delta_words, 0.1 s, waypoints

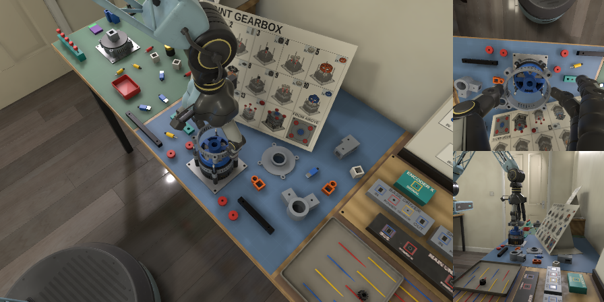R -39 592 400, 0 100 0, -69 0 73, 89, tips 0 -60 176, 30 99 175, 0 52 178, -30 103 173. Camera 746, -2 86 52, 100 2 0

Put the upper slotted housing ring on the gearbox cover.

R right 15 up 10 near 8 cw 1 close 14t500517499i500500500m500473496r500500500
